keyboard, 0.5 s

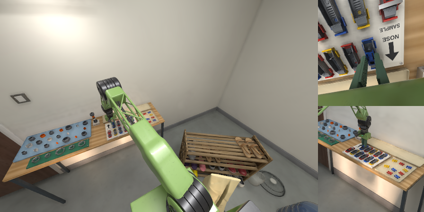R -519 899 836, 0 100 1, -89 0 -45, 19. Base. Camera 930, 0 61 79, 100 0 0

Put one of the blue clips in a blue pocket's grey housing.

> a1 f4 s1 x4
